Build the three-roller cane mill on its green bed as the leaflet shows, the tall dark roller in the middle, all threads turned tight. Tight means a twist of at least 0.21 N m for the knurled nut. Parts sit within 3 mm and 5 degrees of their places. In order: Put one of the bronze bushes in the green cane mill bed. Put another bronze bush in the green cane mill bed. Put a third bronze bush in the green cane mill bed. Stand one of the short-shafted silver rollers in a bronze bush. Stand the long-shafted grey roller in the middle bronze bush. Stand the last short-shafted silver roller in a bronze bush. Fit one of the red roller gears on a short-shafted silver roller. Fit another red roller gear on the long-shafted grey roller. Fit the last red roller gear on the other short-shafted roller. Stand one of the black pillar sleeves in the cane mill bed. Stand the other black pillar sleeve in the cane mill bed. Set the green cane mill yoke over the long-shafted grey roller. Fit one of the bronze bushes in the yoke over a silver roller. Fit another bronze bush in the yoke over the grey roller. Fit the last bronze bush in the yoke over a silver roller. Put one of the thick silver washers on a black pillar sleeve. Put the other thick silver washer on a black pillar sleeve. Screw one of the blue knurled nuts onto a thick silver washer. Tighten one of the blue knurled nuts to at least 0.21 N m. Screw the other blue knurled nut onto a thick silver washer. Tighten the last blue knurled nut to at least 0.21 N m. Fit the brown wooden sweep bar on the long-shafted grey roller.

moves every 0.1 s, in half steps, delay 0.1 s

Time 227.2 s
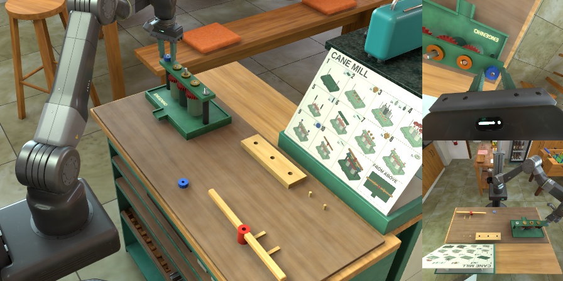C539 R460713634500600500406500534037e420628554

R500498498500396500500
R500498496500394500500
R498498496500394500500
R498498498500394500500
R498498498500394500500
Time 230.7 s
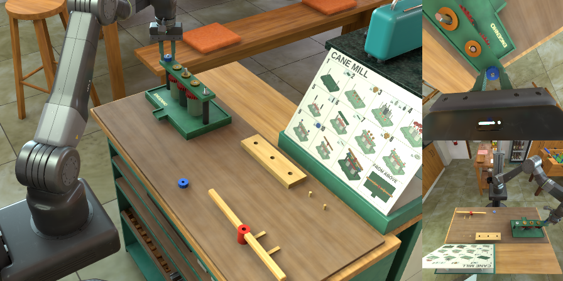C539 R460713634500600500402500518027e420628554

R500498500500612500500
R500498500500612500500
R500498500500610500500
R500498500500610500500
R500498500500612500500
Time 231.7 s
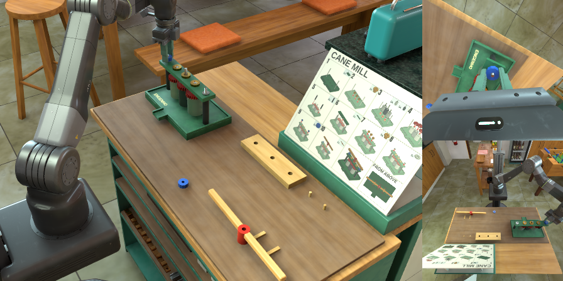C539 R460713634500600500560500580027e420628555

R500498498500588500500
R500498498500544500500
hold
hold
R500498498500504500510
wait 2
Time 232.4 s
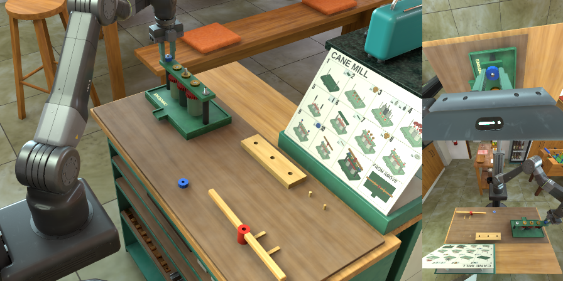C539 R460713634500600500586500552027e420628555

hold
hold
hold
hold
hold
R498476498500496500500
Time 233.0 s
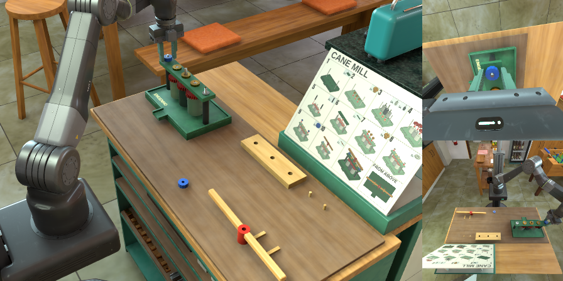C539 R460713634500600500586500550037e420628555

R499454492500488500511
R504444470500478500500
R509450445500470500500
R511464423500464500500
R513480409500462500500
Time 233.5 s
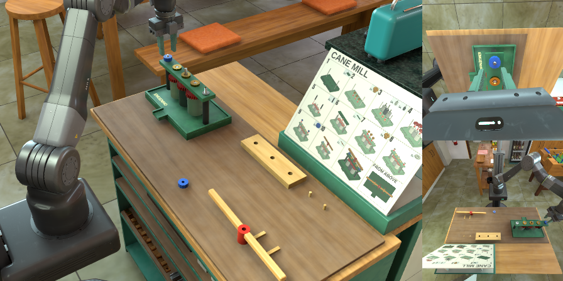C539 R461702627500600500576500565048e419619545

R514492403500462500500
R514496403500462500500
R514502403500462500500
R514504403500462500500
R514508403500462500500
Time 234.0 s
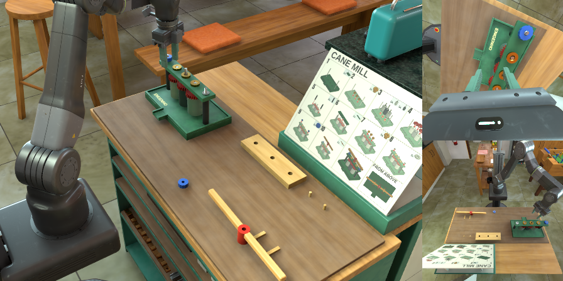C539 R465702602500600500548500588048e419606528

R514510403498462500500
R513512405498462500500
R513512405500462500500
R511516405500460500500
R511518405500460500500
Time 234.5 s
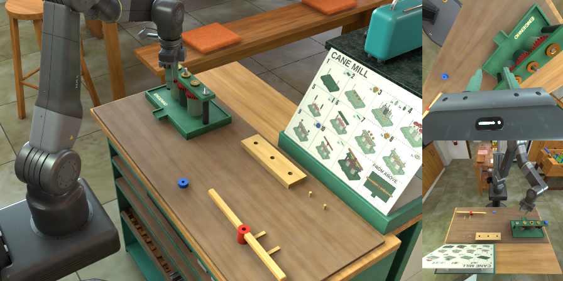C539 R468705576500600500514500599048e417599513

R513520405498462500500
R513520405498462500500
R513524407500462500500
R513526407500462500500
R513528409498462498500
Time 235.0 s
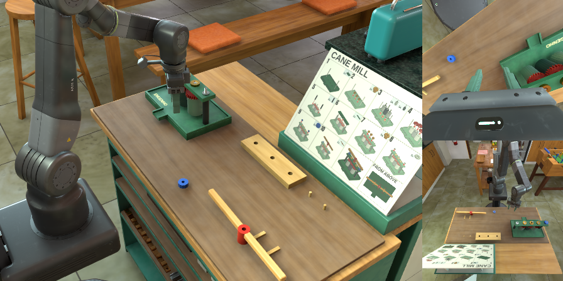C539 R472711552500600501478499597048e417596502

R513532411498462498500
R513534411500462500500
R513538411500462500500
R512544415498460500500
R511548421498460500500
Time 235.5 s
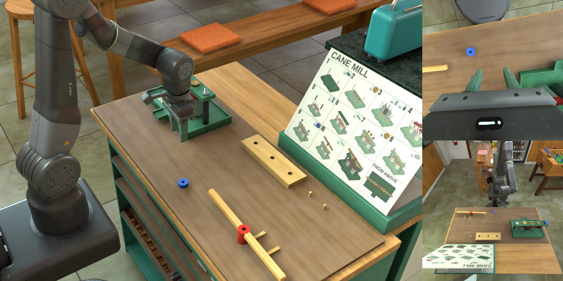C539 R476721528500600501445499583048e420596497

R510554429498464500500
R507558440500466498500
R505556460500472498500
R502544480498480500500
R501524492498488500500
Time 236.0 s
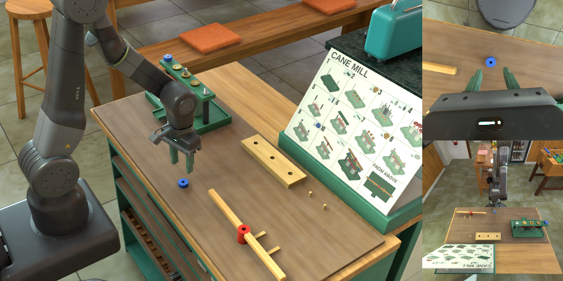C539 R478736513500600501422499563048e431599500

R498508498
hold
hold
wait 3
R500500502
hold
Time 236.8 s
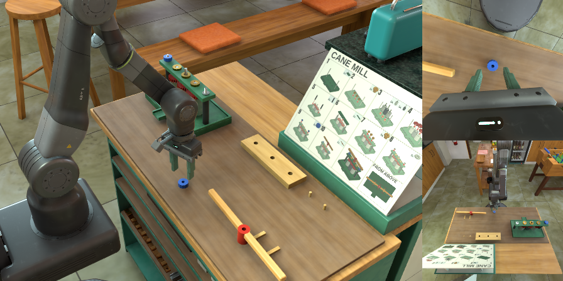C539 R478738512500600500420500560048e432600500

hold
hold
R498528498
R498554498
R498556498
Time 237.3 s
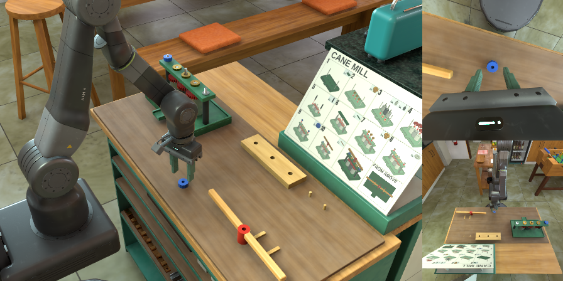C539 R478744512500600500420500560048e437602504

R498538500
R498518500
hold
hold
R500500498500500500460
R500500498500500500460
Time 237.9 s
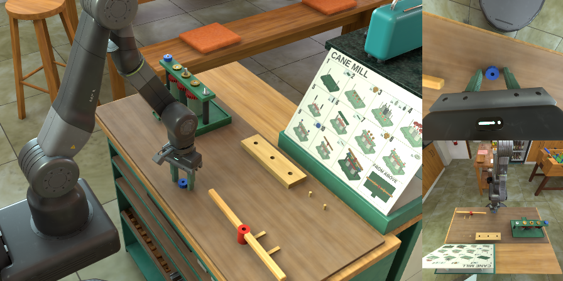C539 R478749512500600500420500560048e442605507

R498500500500500500460
R498498500
R498498500500500500462
hold
hold
hold
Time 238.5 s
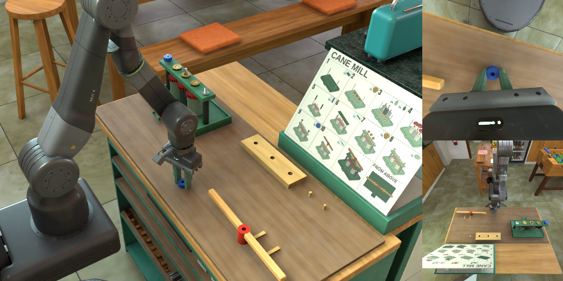C539 R478749512500600500420500560027e442605507

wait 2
R500478500500496498500
R502456504500488498500
R502438518500478500500
R506428535500470500500
R510426550500466500500
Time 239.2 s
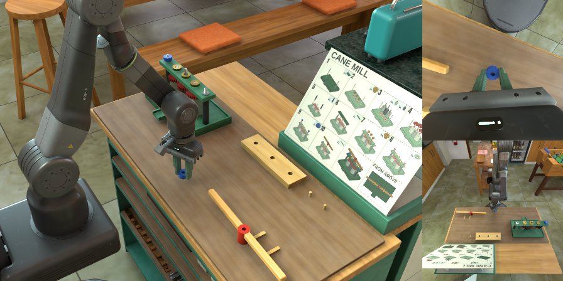C539 R479737516501600500412500548027e432600502

R513430560500462500500
R516436570500462502500
R517440575502462502500
R517444579502462500500
R517448579500462500500
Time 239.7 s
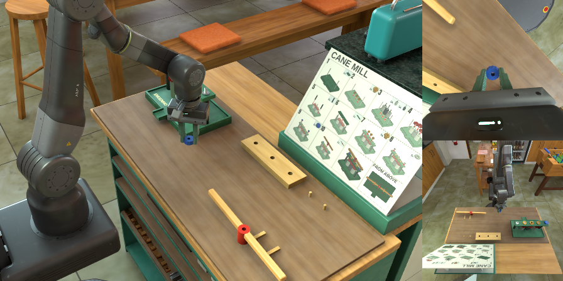C539 R483720535500600500401500514027e425598502

R519452581500462500500
R518456583502462500500
R518458585502462500500
R518460587500462500500
R520464587500462500500
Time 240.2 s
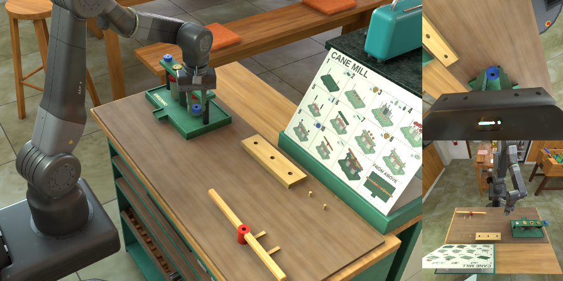C539 R488708558500600500402500479027e426601510

R520470587502462500500
R520478585502464500500
R517486581500466498500
R513500562500472498500
R507512539502480500500
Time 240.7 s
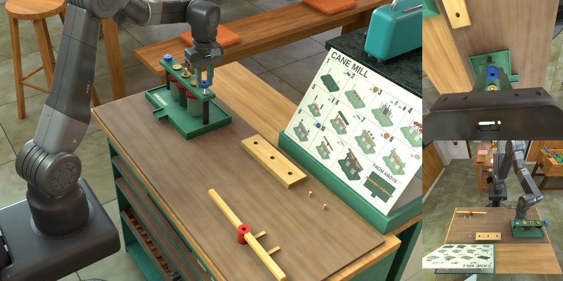C539 R493704580500600499414500449027e431607522

R504512517502490500500
hold
hold
hold
hold
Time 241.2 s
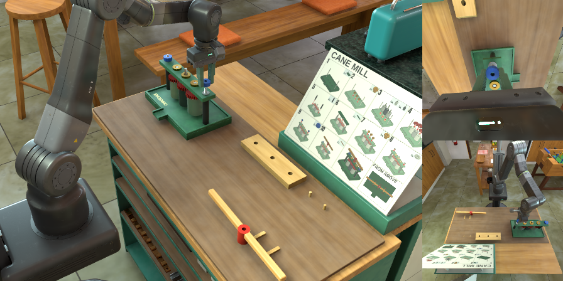C539 R494706582500600500416500445027e432609524

hold
hold
R500496496
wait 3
R498506498
R496512498
R498512498
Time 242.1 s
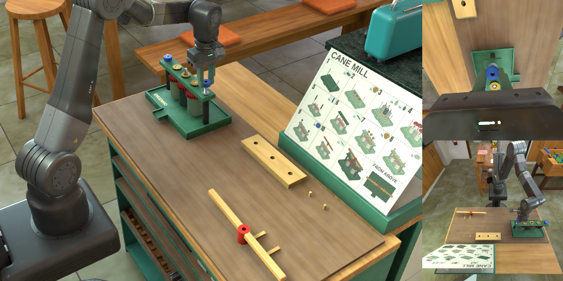C539 R494707582500600500416500445027e433609524

R498508498
R498508498
R498508498
hold
hold
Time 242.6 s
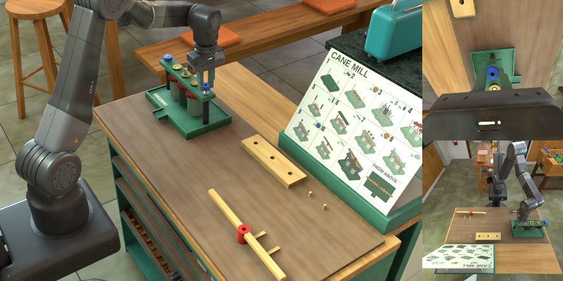C539 R494709582500600500416500445027e433609525

hold
R500506498
R500512498
R498512498
R498508498500508500500
R500502498500546500500
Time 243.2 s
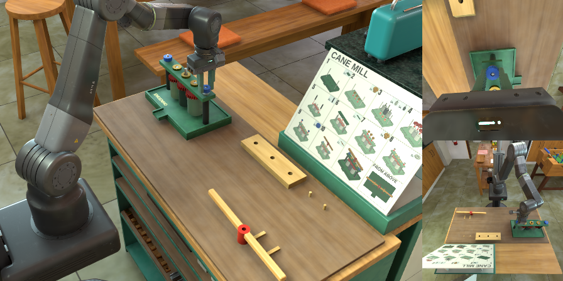C539 R494712582500600500416500446027e434610526

R500500498500586500500
R500500498500608500500
R500500498500612500500
R500500498500612500500
R498500498500612500500
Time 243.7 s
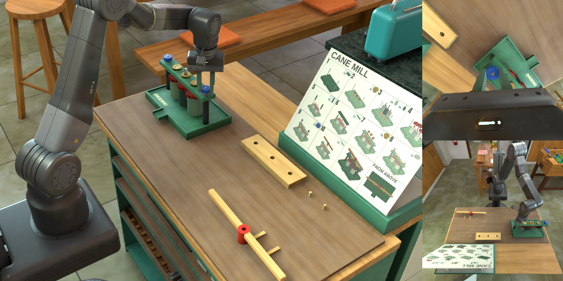C539 R494712582500600500404500526027e434610526

R498500498500612500500
R498500498500612500500
R498500498500612500500
R498500498500612500500
R498500498500612500500
